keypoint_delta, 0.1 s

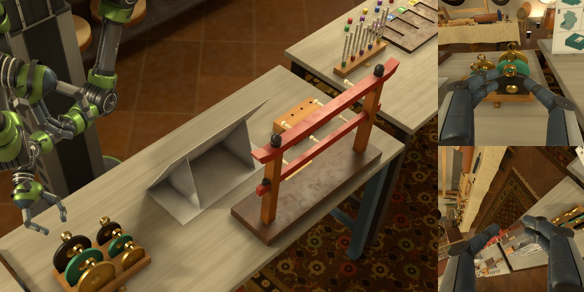R -283 877 899, 65 74 -19, -76 64 -10, 40, tips 0 -28 145, 12 28 147, -12 29 146. L -462 1424 1048, 69 34 -64, -71 16 -68, 43, tips 0 31 145, 12 -29 146, -12 -29 147. Base. Camera 1587, 1 72 69, 100 -1 0

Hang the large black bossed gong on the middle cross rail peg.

R500500500503497501496503500t500500500i500500500m500500500 L502501498497500497504499504t500500500i500500500m500500500 B500500500
